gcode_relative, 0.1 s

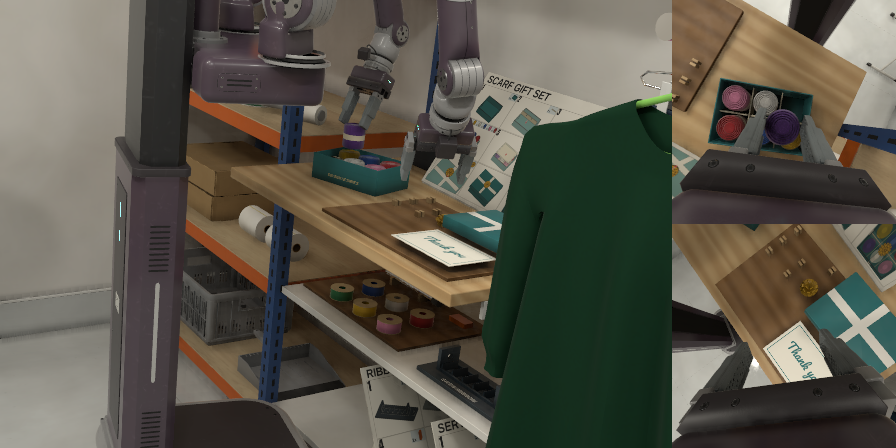R 310 -297 148, 13 48 -87, 97 -25 1, 94. L 344 177 138, -41 -24 -88, -50 86 0, 49. Base. Camera -484 -1800 568, 36 88 -30, 93 -35 10

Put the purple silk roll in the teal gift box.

T2 G91 G1 X-12.7 Y1.0 Z-1.6 A0.0 B0.0 C0.0 S43.1
